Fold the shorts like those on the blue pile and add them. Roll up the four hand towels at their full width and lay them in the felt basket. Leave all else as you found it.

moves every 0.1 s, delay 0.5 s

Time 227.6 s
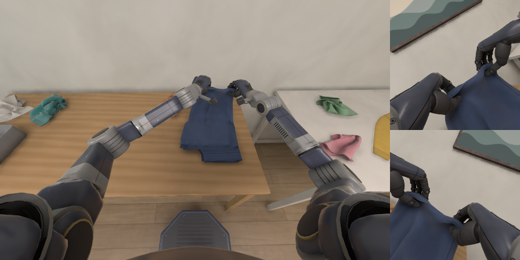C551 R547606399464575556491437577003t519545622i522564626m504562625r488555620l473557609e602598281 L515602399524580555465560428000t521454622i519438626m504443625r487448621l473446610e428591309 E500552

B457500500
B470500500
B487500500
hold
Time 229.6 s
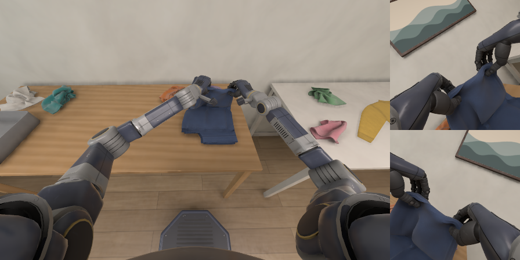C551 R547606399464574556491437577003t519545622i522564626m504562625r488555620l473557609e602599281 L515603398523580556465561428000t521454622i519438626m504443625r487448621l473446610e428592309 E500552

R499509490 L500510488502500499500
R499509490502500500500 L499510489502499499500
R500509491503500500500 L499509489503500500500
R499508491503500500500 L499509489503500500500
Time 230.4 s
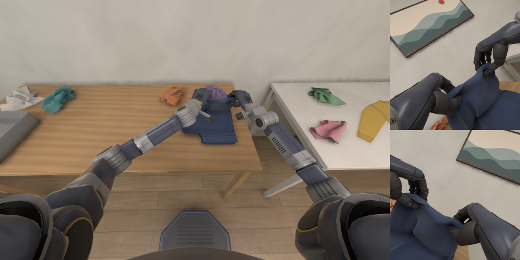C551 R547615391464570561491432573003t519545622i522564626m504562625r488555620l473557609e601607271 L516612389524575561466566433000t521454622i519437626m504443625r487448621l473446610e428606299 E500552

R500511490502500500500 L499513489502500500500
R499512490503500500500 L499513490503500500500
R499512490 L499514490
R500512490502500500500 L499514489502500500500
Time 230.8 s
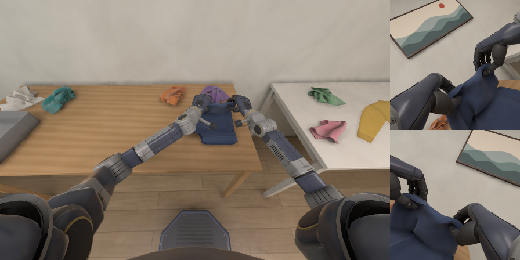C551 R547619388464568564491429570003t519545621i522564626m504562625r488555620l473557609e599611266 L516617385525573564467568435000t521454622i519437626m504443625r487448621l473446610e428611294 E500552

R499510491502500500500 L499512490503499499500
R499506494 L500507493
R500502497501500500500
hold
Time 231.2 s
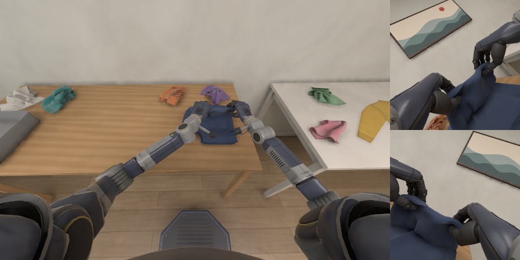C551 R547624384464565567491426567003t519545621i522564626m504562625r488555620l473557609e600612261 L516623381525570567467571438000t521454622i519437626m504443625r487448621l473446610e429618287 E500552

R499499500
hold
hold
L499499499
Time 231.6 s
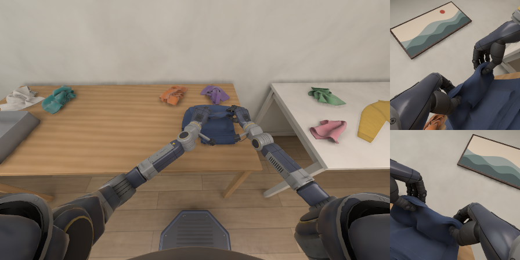C551 R547629381464564568491425565003t519545621i522564626m504562625r488555620l473557609e601613259 L516628378525568569468573440000t521454622i519437626m504443625r487448621l473446610e431622280 E500552

L499499500
L499499501
hold
hold
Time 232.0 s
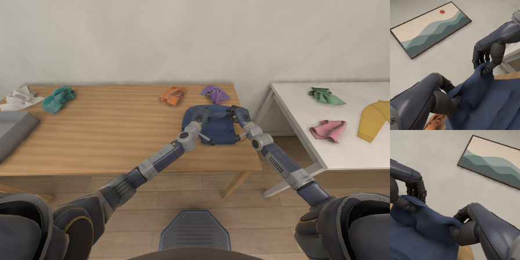C551 R547629381464563568491425565003t519545621i522564626m504562625r488555620l473557609e601612259 L516628378525568569468573440000t521454622i519437626m504443625r487448621l473446610e431622280 E500552

hold
R499503495 L499503495
R499506492 L499507492501500500500
R500507491501500500500 L499508491
R500507491502500500500 L499508492501500500500
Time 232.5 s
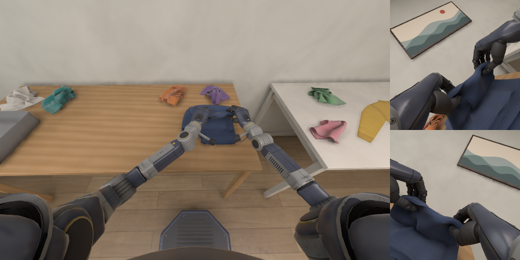C551 R547629381464563568491425565003t519545621i522564626m504562625r488555620l473557609e601612259 L516628378525568569468573440000t521454622i519437626m504443625r487448621l473446610e431622280 E500552

R500507491 L500508492
R499508491 L500509492501500500500
R499507491501500500500 L499509492e501504491
R499507492 L499508491501500500500
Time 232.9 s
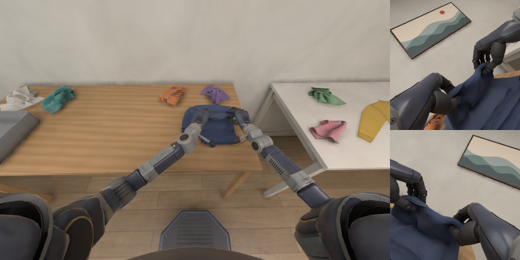C551 R547631379464563568491424565003t519545621i522564626m504562625r488555620l473557609e601613257 L516630376525568569467573440000t521454622i519437626m504443625r487448621l473446610e432624278 E500552

R499508492501500500500 L499508491
R500507492 L500507492501500500500
R500504494 L500504495
L499501498
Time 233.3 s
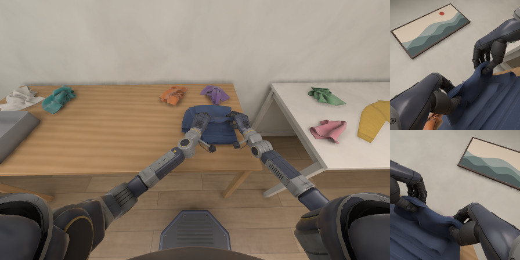C551 R547635375463562569491423564003t519545621i522564626m504562625r488555620l473557609e601613254 L516634373524567570467574441000t521454622i519437626m504443625r487448621l473446610e433626273 E500552

hold
hold
hold
hold
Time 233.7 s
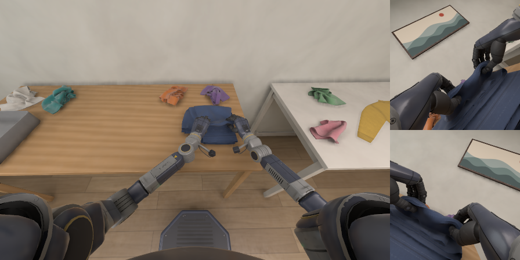C551 R547638372464561570491423563003t519545621i522564626m504562625r488555620l473557609e601614252 L516638370524566571467574442000t521454622i519437626m504443625r487448621l473446610e434628269 E500552

R499498499496500499500t500524487i498477491m500490496l500501500 L499499499496500500500t499476487i501524491m500508496r500499500
R498498499490501499500t498510495i498485495m500494497r499503501l500504500 L499499499491499501500t496490495i501515495m500504498r500496501l500496500
R498498497488501499500t496491501i499496498m500501499r499508501l500507500 L498500498488499502500t494509502i501503498m500495500r500491500l498490500
R499499495488500499500t496487503i500499499m501501500r499508501l500507500 L498501496488500502500t493512503i499502499m500497500l500495499
R500500495488500500500t496482502i500504499m501506500r500511501l500508500 L499500495488500502500t492520502i500495499m500490500r501492500l500491500
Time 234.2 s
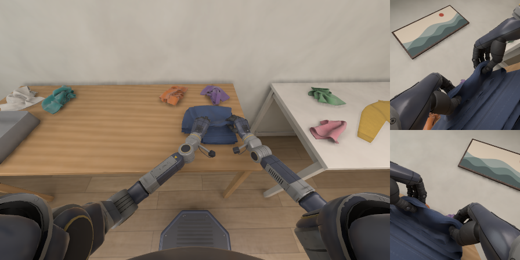C551 R547638372463561570491423563003t519545621i522564626m504562625r488555620l473557609e601614251 L516638370524566571467574442000t521454621i519437626m504443625r487448621l473446610e434628268 E500552

R500500495489501500500t497487502i500505500m500504500r500505501 L499500495488499502500t495513501i500497499m500496500r500496500l501496500
R500499496489501499500t498485500i500507500m500507500r500507500l500508500 L499500496488499502500t497516500i500491500m500491500r500490500l500490500
R500499496488500499500t500496500i500503500m500503500r500503500l500504500 L499499495488499501500t500503500i500497500m500498500r500495500l500495500
R499499495488500499500t501497500i500506500m500506500r500506500l500507500 L499499495488499501500t501505500i500492500m500493500r500491500l500491500
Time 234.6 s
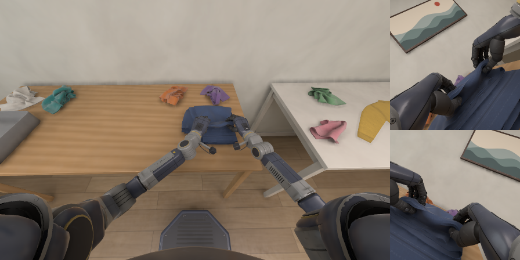C551 R546638371465571561490433573008t517539622i521562626m504562625r487560621l473562609e599615250 L515639370522576561467565432005t520459623i521438626m504441625r487442621l472440610e432626273 E500552

R499498495488500499500 L499499496488499501500t502500500i500496500m500496500r500496500l500495500e498486520
R499498495488500499500t501497500i500507500m500506500r500506500l500507500 L498499496488499502500t501505500i500493500m500493500r500493500l500492500
R500498496488501500500i500503500m500503500l500504500 L498499496488499502500t501502500i500497500m500497500r500497500l500497500
R500498496488501500500t500495500i500506500m500506500r500506500l500506500 L499498496488499501500t500506500i500494500m500494500r500493500l500494500
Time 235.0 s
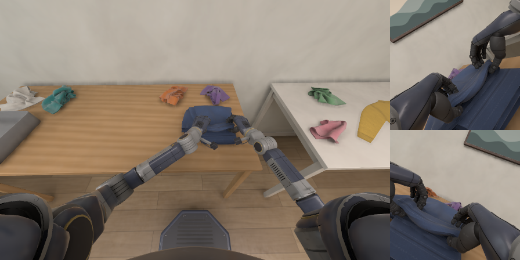C551 R547639369465581548491447584032t514521625i521568625m504568625r487569622l473570609e597617251 L515640367519586547466551421030t513477624i521433625m504433625r487433621l472432609e429622281 E500552

R499498495489500499500t500497500i500503500m500503500r500503500l500503500 L499498495488499501500t500503500i500497500m500497500r500497500l500497500
R499498495489500499500t500494500i500506500m500506500r500506500l500505500 L499498495488498501500t500507500i500494500m500493500r500493500l500494500
R499497496489500500500l500504500 L499498496489499501500l500495500
R500498498493500500500 L499498498493499500500
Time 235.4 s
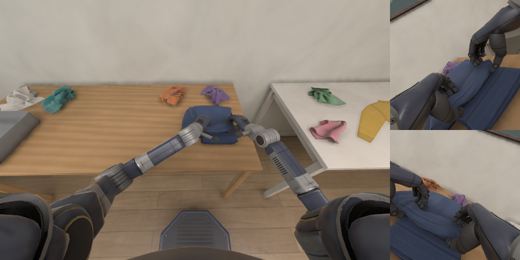C551 R547639367466589532490463593040t515520625i521574625m504574625r487575622l473577609e598616255 L514640365517594531466535413039t515480624i521426625m504426625r487426621l472424609e428617288 E500552

hold
L499498499500500500500i500499500
R499499498
R499498499499500499500t500496500i500504500m500503500r500503500l500503500 L499499500499500500500t500503500i500496500m500497500r500497500l500497500
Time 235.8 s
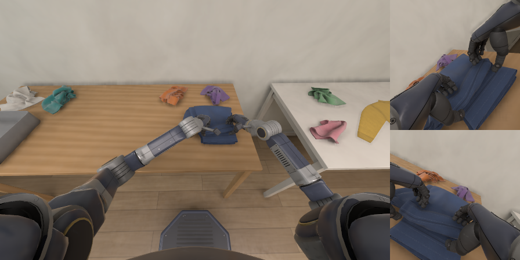C551 R547639365467593516491480598050t515515625i521580625m504580625r487580622l473582609e601612261 L514640363515598513468518407050t515486624i521421625m504420625r487420621l472418609e430612294 E500552

R499497502495499498500t500494500i500505500m500505500r500505500l500505500 L500497504495500501500t500505500i500495500m500495500r500495500l500495500
R498494505491498496500t500495500i500505500l500504500 L501494508491499502500
R498493507489497495500 L501493509489499503500
R498492507488496495500e504474533 L501492509489499503500
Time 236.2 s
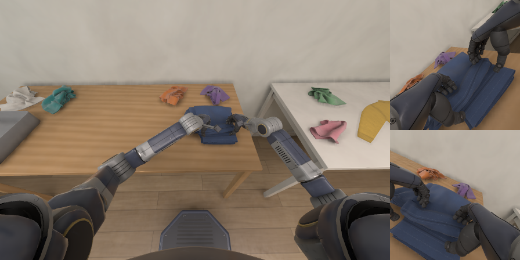C551 R547638364467594512491484598054t515512624i521581625m504582625r487582622l472584609e602610264 L514639362514599509468514406055t515488624i521419625m504418625r487418621l472415609e431611296 E500552

R498491506489497496500e501474531 L502491509489499502500
R498491505489497496500 L502491508489499502500
R497492505489497495500 L501492508489499502500
R497493506489497495500 L501493509489499502500
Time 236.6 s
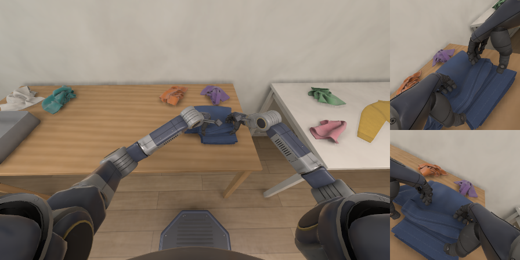C551 R547637365471596502488494599064t515507624i521586625m504586625r487587622l472590609e603606269 L514638365512599500469504405064t515493624i521414625m504414625r487413621l472410609e433607299 E500552

R498493506489497495500 L501492509489499503500
R498493507490497496500 L501493509490499503500
R498498508494498498500 L501498510494499501500
R498504510498499499500 L500504510
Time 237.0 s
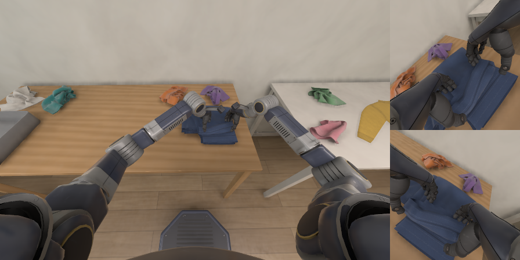C551 R546634368477596484483513598065t515507624i521587625m504586625r487587622l472589609e604595282 L515635368509598483470486406065t515493624i521414625m504413625r487413621l472410609e439599307 E500552

R499506511 L499506510
R499506510 L498507510
R499510506 L499511506
R499514501 L499513501
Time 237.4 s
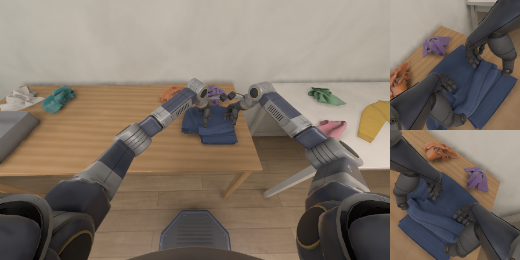C551 R546632370484594469481528594065t515507624i521587625m504586625r487587622l472589609e599587294 L516632371505595468472471408065t515493624i521414625m504413625r487413621l472410609e447590312 E500552

R499509499 L499509499
hold
hold
R500500494 L499499495
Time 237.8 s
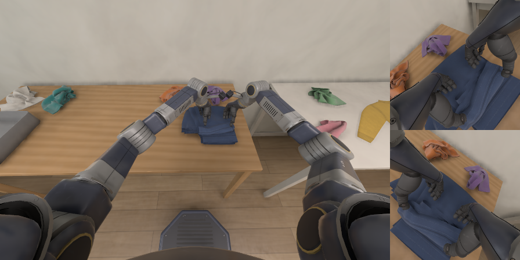C551 R546635375485593467480530593065t515507624i521587625m504586625r487587622l472589609e595586298 L516635377506594467472469409065t515493624i521414625m504413625r487413621l472410609e451588313 E500552

R500500490e505500496 L499500490i500499500
R499499489 L499500488
R499498489 L499499488e493502500
R499499489 L499499489
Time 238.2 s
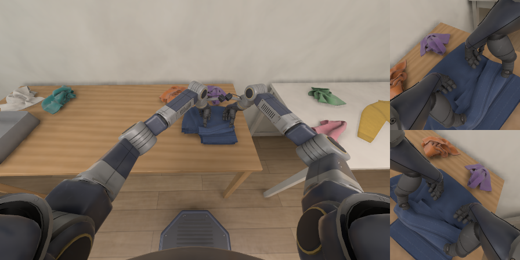C551 R546638375485593467480530593065t515507624i521587625m504586625r487587622l472589609e594588298 L516639377505594467473470409065t515493624i521414625m504413625r487413621l472410609e452589312 E500552

R499499489 L499499490
R499499489 L499499489
R500500489 L499499489
R499500489 L499500489i500501500
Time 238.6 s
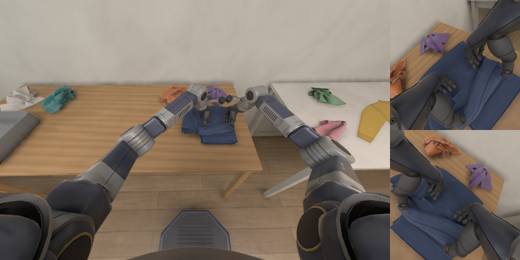C551 R546638372485593467480530593065t515507624i521587625m504586625r487587622l472589609e596588296 L516639373506594467473470409066t515493624i521413625m504413625r487413621l472410609e450591312 E500552

R499499489 L499500489
R499499489 L499500489
R500500489 L499499490
R500500493 L499499493
